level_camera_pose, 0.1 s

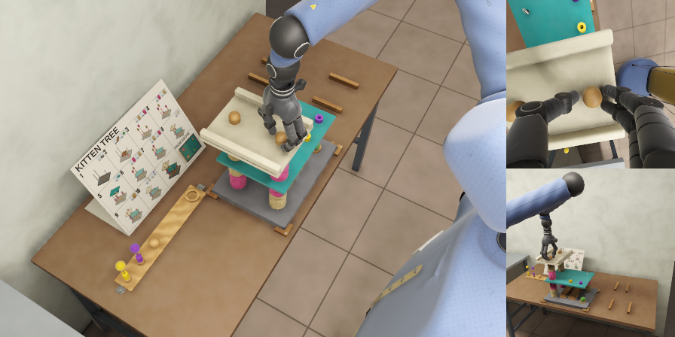R 62 1122 872, 1 100 -1, 68 -1 -73, 37, tips 0 -30 176, 15 30 178, -15 30 178. Base. Camera 1501, -1 83 56, 100 1 0
R515780468501600499568499427037t500500500i500500500m500500500 B500500500

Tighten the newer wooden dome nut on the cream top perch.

R515780467501600500592499461037
